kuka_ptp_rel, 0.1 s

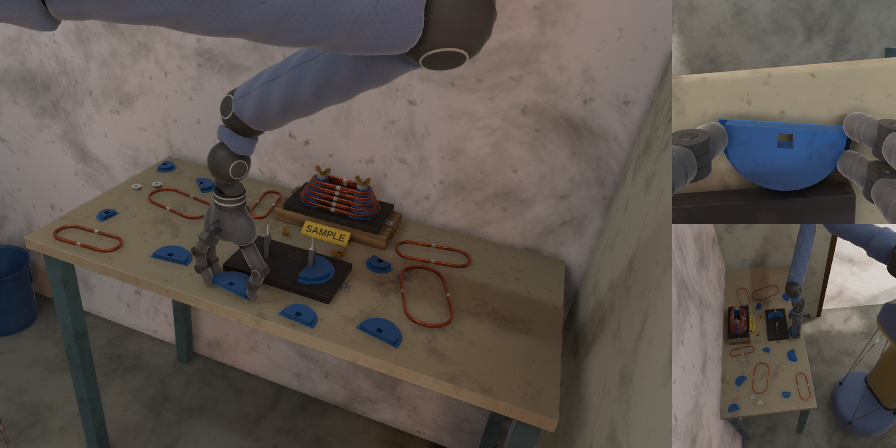R joints 84 78 -123 124 -57 -22 67, 439 -487 29, 1 0 -100, 45 89 0, 81, tips 0 -52 177, 15 52 178, -15 51 178. Torso joints 841. Base. Camera -435 -689 702, 86 0 -51, 5 -99 9

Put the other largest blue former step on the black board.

PTP_REL {A1 1.11, A2 0.81, A3 0.96, A4 0.98, A5 -2.01, A6 0.85, A7 -5.75}
GRIP(66.7)
